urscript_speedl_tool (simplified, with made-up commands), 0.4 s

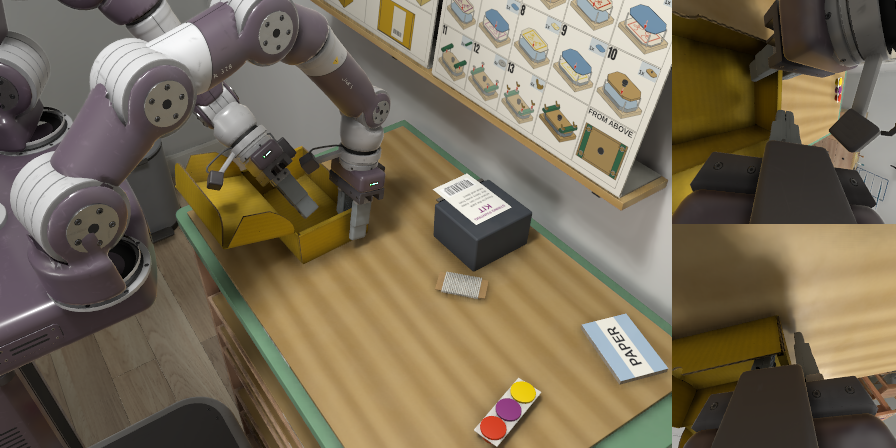R -19 773 856, -14 97 -18, 53 -8 -84, 30. L -90 709 835, 62 67 -41, 27 -67 -69, 0. Base. Camera 814, -4 67 74, 100 6 0

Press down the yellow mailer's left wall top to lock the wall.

right: speedl(in_tool([0.000, 0.000, 0.000, 0.00, 0.00, 0.00]), a=5)
right: rq_move(175)
left: speedl(in_tool([0.009, -0.013, -0.031, 0.12, -0.06, 0.00]), a=5)
left: rq_move(241)
set_base([0.000, 0.000, 0.000])
